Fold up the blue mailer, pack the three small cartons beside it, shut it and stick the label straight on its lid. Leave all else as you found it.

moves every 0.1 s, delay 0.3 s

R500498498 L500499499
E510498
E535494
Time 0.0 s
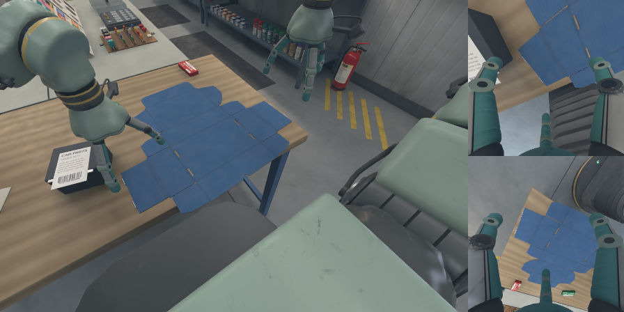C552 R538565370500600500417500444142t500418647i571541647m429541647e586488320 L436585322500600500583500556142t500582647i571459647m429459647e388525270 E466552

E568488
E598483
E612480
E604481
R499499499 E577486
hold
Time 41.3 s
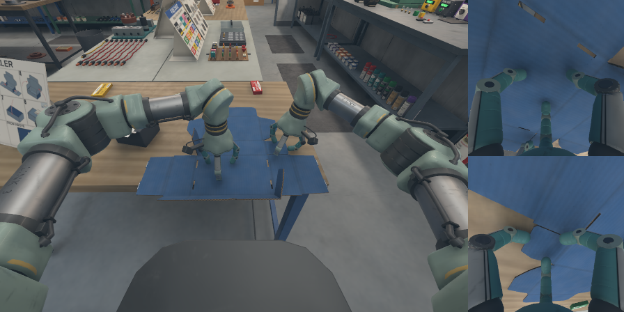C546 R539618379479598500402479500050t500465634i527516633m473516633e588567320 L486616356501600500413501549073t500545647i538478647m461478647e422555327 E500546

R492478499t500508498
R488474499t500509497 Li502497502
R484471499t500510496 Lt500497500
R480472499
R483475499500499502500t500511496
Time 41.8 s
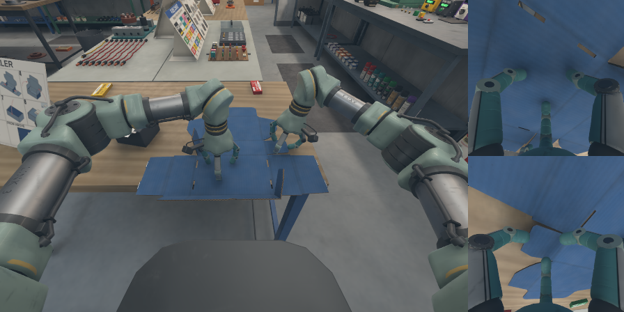C546 R538615379479598500402479500050t500464634i527516633m473516633e588565320 L486616356501600500413501549073t500545647i539478647m461478647e422555327 E500546

R493481499500499503500
R506491499500499504500t500507499
R519504500500500504500t500503501
R525515500500500504500t500496502
R523525500t500494502e512521492
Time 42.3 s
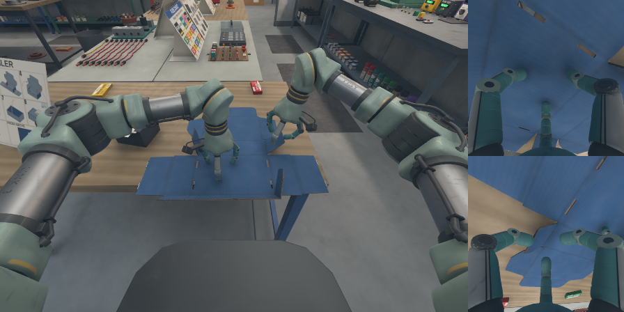C546 R534605379479598500402479499044t500472630i527516633m473516633e586559322 L486616357501600500413501549073t500544647i538478647m461478647e422555327 E500546

R516529500t500494501 Lm497499501
R508530499
R499525500500500501500 Lm498500501
R489517500 Lt500499499
R481507500500500502500
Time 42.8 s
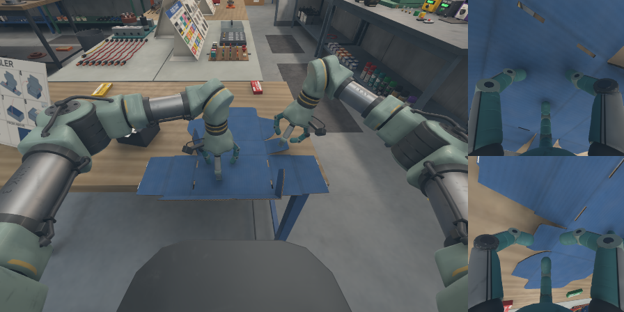C546 R541610379474597500403474499046t500470632i527516633m473516633e592563319 L486616356501600500413501549073t500544647i539478647m461477647e422555327 E500546

R476495499
R475485499 Lt500501500
R475476499500501498500
R474472500499503496500 Lt500502501
R471472501498507494500
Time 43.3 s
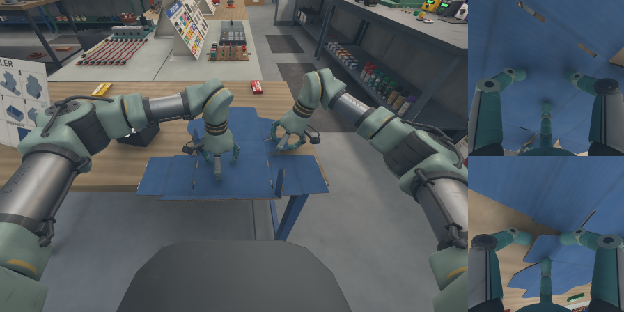C546 R539616379473596500404473499047t500469632i527516633m473516633e590568319 L487616356501600499413501549071t500542646i539478646m461478646e422555327 E500546

R467477503497511494500 Lt500502501
R464482505496517496500 Lt500503501i501496501
R463489506495521497500t500501500
R462497506495524499500 Lm498498501
R463505506495524499500 Lt500504501
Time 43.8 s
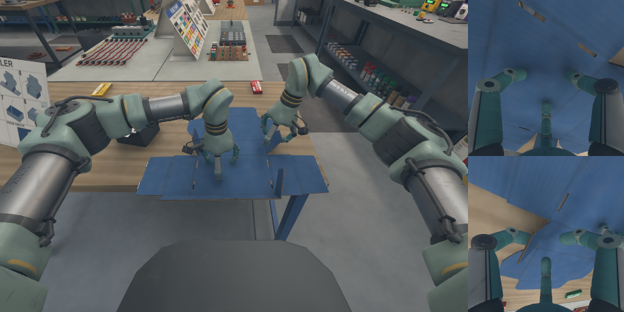C546 R529608379476597500403476503047t500468633i527516633m473516633e582562323 L487616356501600499413501549071t500543646i539479646m461478646e422555327 E500546

R464513506495524500500 Li501495502
R468520505495522500500
R472525504496518500500 Lt500505501
R478526502498512500500
R485524501
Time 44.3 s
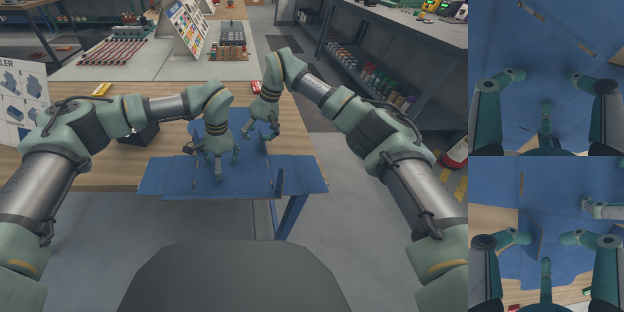C546 R514606382479598500408481534047t500468633i527516633m473516633e569561327 L487616356501600500413501549071t500543646i539478646m461478646e422555327 E500546

R492514500 Lt500506501
R499502500500500500500
R507489499500497500500 Lt500507501
R516479497500492498500
R525476495499485496500 Lt500507501
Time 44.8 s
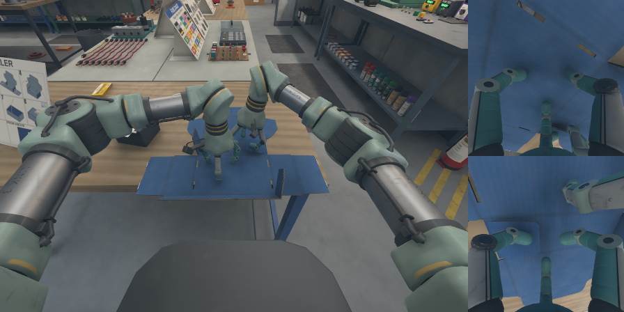C546 R506615383479598500415482549047t500469633i527516633m473516633e561566327 L487616356501600500413501549071t500542646i539478646m461478646e423555327 E500546

R532477492497477493500 Lt500507501i501495503
R537481489495472491500 Lt500507501m499498502
R539484487494468489500
R536487487494469490500 Li501494502
R530489489495474491500 Lt500502500i499497501m501500500
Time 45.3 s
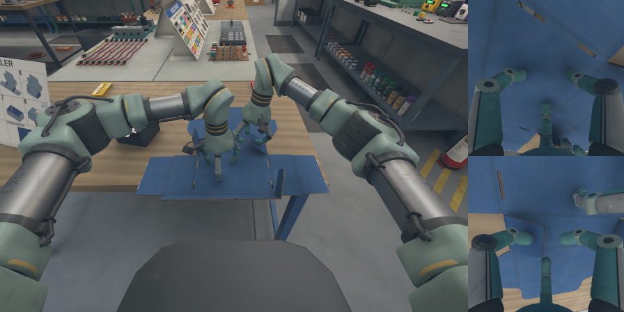C546 R512609381483598497409485539047t500469632i527516633m473516633e564561328 L487616356501600500413501549072t500544647i538478646m461478646e423555327 E500546

R521493493497482494500 Lt500495499i493503499m507504499
R512495496498490496500 Lt500490498i488507497m512507497
R505498498 Lt500486497i484509496m516509496
Lt500487498i484508497
Lt500491500i493504500m504502500
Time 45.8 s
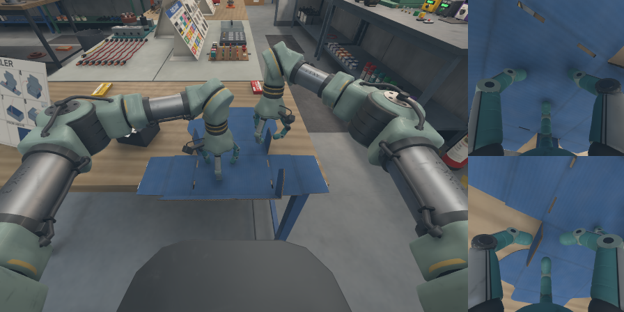C546 R525604377498599487400498503047t500469632i527516633m473516633e568551328 L487616356501600500413501549075t500547647i538478646m461478647e422555327 E500546

Lt500496501i503499502m496498502
Lt500498501i507497502m492496502
Lt500499501i508496503m491495503
Lt500500501i509495503m490494503
R501500499 Lt500501501i510494503
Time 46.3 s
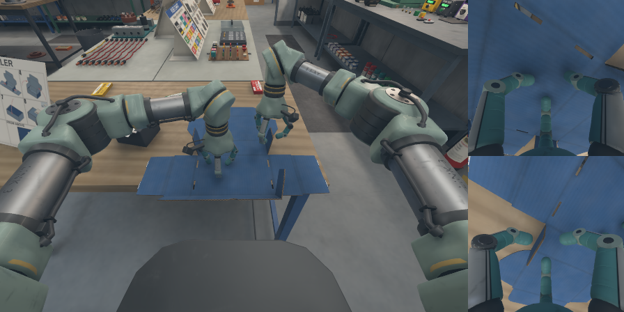C546 R527604376500599486400500499047t500469633i527516633m473516633e568550328 L486616357499600502413498549050t500541645i525485643m475486644e423555326 E500546

Lm491494502
Li510494503m491494502
R501500499 Lt500501501m491495502
hold
Lt500501501i509494503
Lm493496502
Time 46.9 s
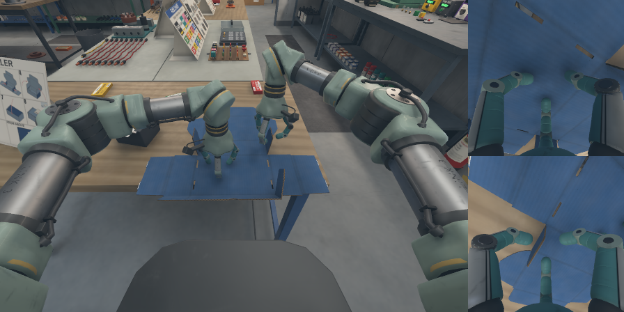C546 R527604376500599486400500500047t500469632i527516633m473516633e568550328 L486616357499600502413498549056t500542646i528484644m470483644e423555327 E500546

Rt500503500i496498500m504498500
R501499499t500504500i496497500m504497500
Rt500503500i496497500m504497500 Li509494503
R502500498t500506500i496497500m504497500
R502500498i495498500m504498500
R503501497500499500500t500505500i495498500m505498500
R503501497t500503500i495498500m505498500
R504502497t500503500i496497500m504497500
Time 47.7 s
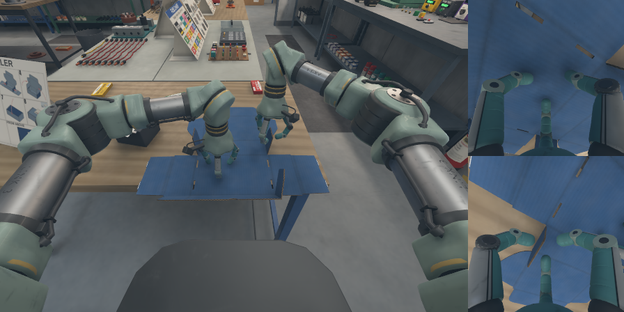C546 R527604376500599486400500500037t500473632i523513633m477513633e569550328 L486616356499600502413499549057t500542646i528484644m469482644e423555327 E500546

R503501497t500503500i496497500m504497500
R503501498t500503500i496497500m504497500
R502500498t500504500i495497500m505498500
Rt500504500i495497500m505498500
Rt500504500i495497500m505497500
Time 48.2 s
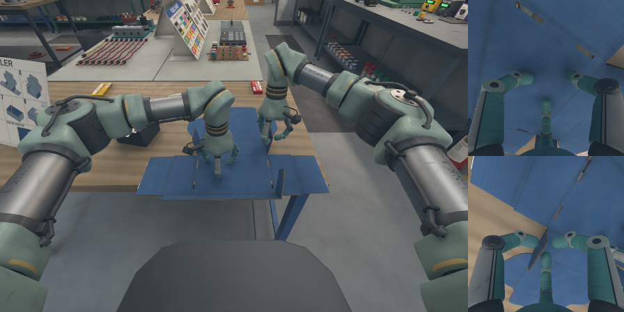C546 R528605375500599486400500499023t500479633i516509633m483509633e570550327 L486616357499600502413499549057t500542646i528484644m469482644e423555327 E500546

Rt500504500i495497500m505497500
Rt500504500i495497500m505497500
Rt500505500i495497500m505497500
Rt500505500i497499500m505497500
R500501499t500503498i495497496m504497497
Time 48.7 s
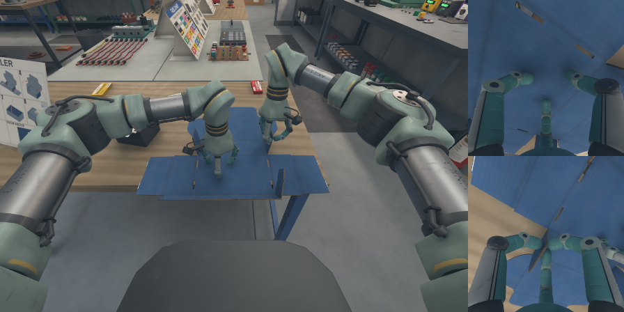C546 R529605375500599486400500499009t500485633i510505633m490506633e571551327 L486616357499600502413499549057t500542646i528484644m469482644e423555327 E500546

R500504498t500508493i488493488m511493489
R500506495501500500500t500513488i482489481m517489481
R500507492503500500500t500514489i481489481m518489481
R500505487505500500500t500514490m518489483
R501505482507500500500
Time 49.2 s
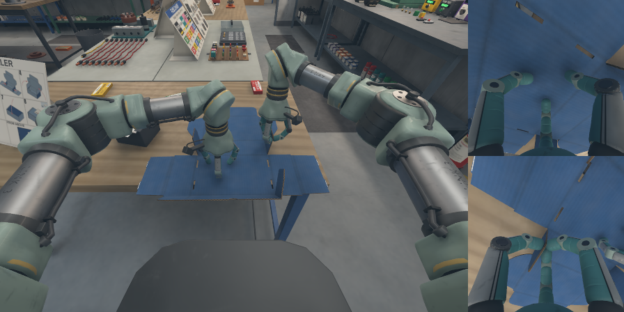C546 R529605375500599486400500499003t500488633i507504634m493505634e571551327 L486616357499600502413499549057t500542646i528484644m469482644e423555327 E500546

R500506478508500500500e524517493
R501508476508500500500t500513491
R500510476508500500500
R500512476508500500500
R500514477508500500500
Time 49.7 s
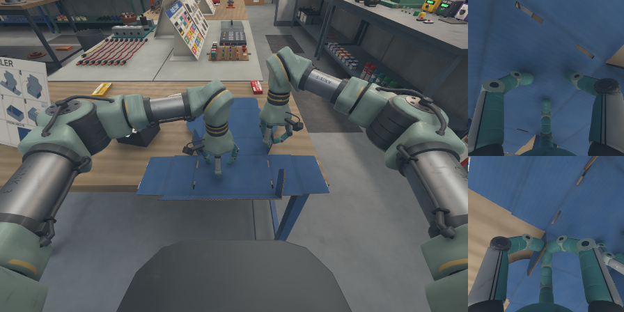C546 R528606371500600494400500498001t500489631i505504631m494504631e578553325 L486616357499600502413499549058t500542646i528484644m469482645e423555327 E500546

R500516478508500500500
R500518479507500500500
R501519481507501500500
R501520483507501500500
R501520484507501500500 L500510497
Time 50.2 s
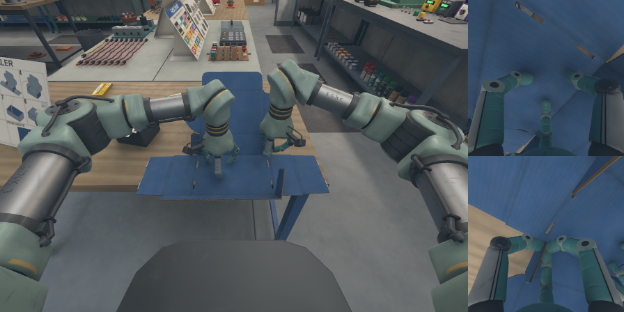C546 R528608364499600506400500498000t500489631i505504631m494504631e586559322 L486616357499600502413499549058t500542646i528484644m469482645e423555327 E500546

R501521486507501500500 L501502495
R501521487506500500500 L500490493
R501519488505500500500e507511494 L499471488
R501517489e505505496 L496451482
R500513491 L490436475500499499500t500501500i504498500m498498500
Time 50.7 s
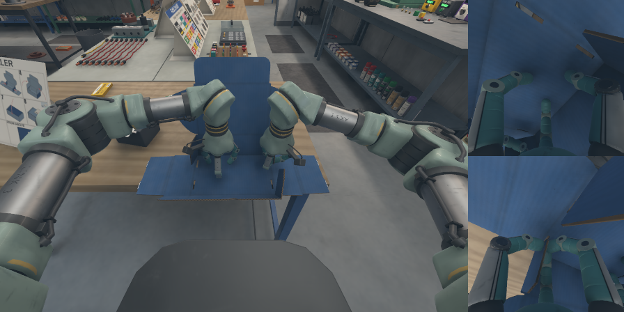C546 R528614358499599516400500498000t500489632i505504631m494504631e591565319 L486616356499600501413499549058t500542646i529484644m469482645e423555327 E500546

R500510493 L485434467i502499500m498499500
L483442460498495496500
L484453454497491491500
L488466448495484484500
L492476444494479478500
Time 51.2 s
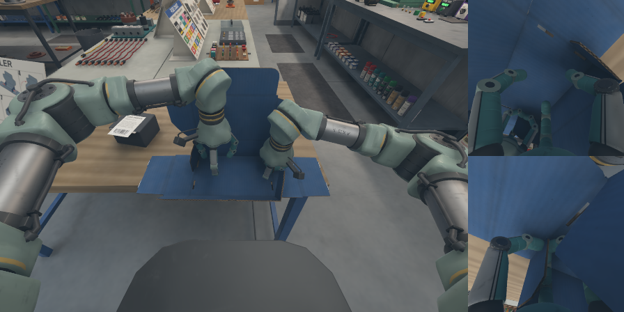C546 R528620355499598522400499498000t500489632i505503631m494504631e593568317 L484601349500600501413500549071t500544646i538478647m462478646e418545325 E500546

L495483441493475475500
L497488440492474473500
L498492442492474474500
L498498447493476476500
Ri483489483 L499512461494482482500
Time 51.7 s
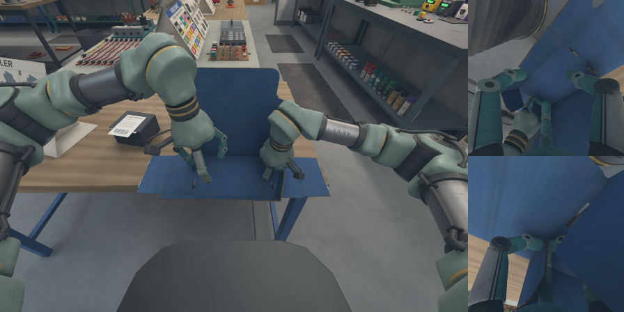C546 R528620355499598522400499498000t500489632i505503631m494504631e594567317 L481587330520598498407520530072t500544646i538478647m462478646e403548319 E500546

L499527477496488488500
L500540493
L501545504
L501541509
L500531511
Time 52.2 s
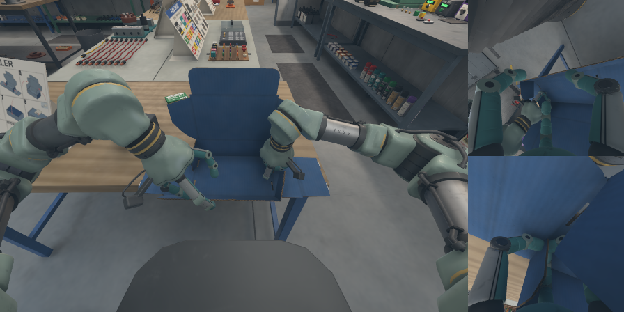C546 R528620356499598522400499498000t500489632i505503631m494504631e594568317 L481588313548588501412548501072t500544646i538478647m462478646e390567310 E500546

L500519508
hold
Rt500513491
hold
hold
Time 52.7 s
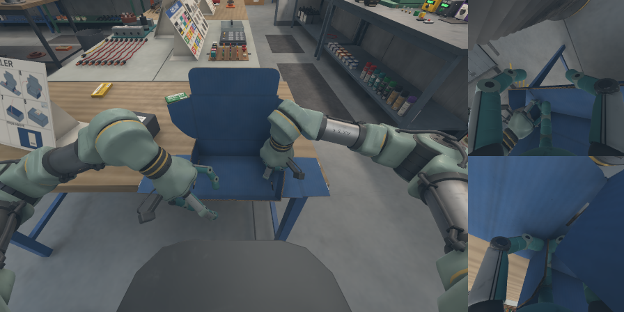C546 R528620355499598521400499498000t500489632i505503631m494504631e594567317 L481602315550587500413550499072t500544646i538478647m462478646e388577305 E500546

L500498502
L499497504500501500500
L498494509500502500500
L498493514500503500500
R501507496501501499500 L498491517
R501506495504502499500e502501499 L499490519500502500500
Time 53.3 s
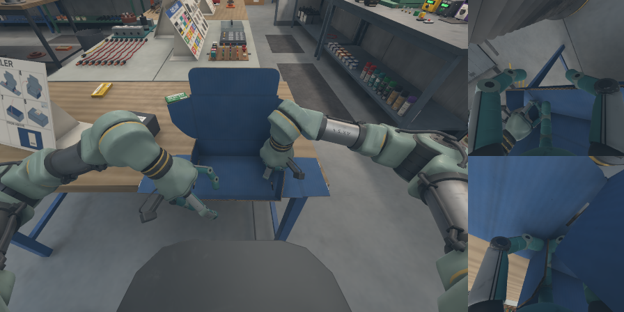C546 R528620355499598521400499498000t500489632i505503631m494504631e594568317 L481603316550587500413550499072t500544646i538478647m462478646e388577304 E500546

R502506493509503499500i483489482e505498498 L500489519
R502506492514504500500e507500496 L500489519
R502506491520503500500i483489482e507502495 L501491515
R500506492523502499500t500514489i483489483e507496497 L501494512
R499506493523501499500t500515489e504482501
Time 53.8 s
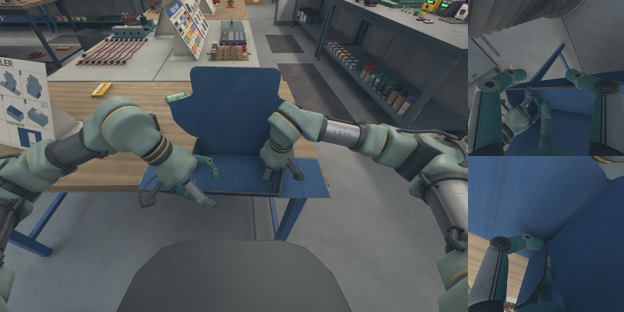C546 R528620355500597525400500499000t500488632i504503631m494503631e594567317 L480600322550587499413550501072t500544646i538478647m462478646e388575306 E500546

R499507495519500499500e498471505 L499498503
R499508496513500499500e495473506 L492500499
L482500496
L466501492
L454500490
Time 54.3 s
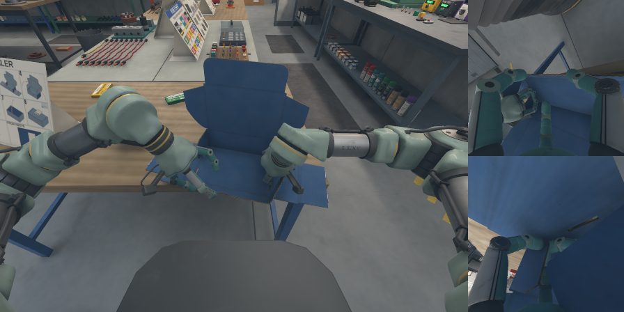C546 R529618355500588547400499502000t500487633i502503631m493502632e597561317 L480598327550587499413550502073t500545647i538478647m462478646e389573307 E500546

L451500495
L457499504
L472499517500501500500
L486498527500502500500
L499498532500506500500
